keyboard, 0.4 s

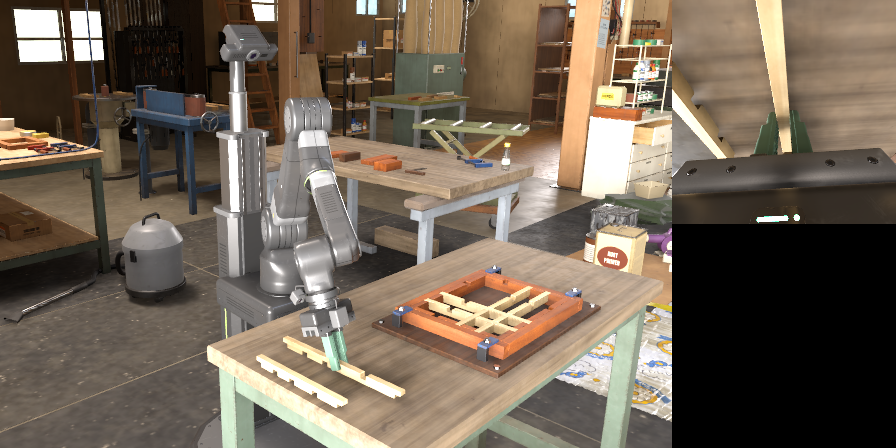R 12 651 1213, 25 94 -24, 68 0 73, 13. Base. Camera 670, 0 28 96, 100 -1 0

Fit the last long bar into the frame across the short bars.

> d2 r53 w2 q1 x13
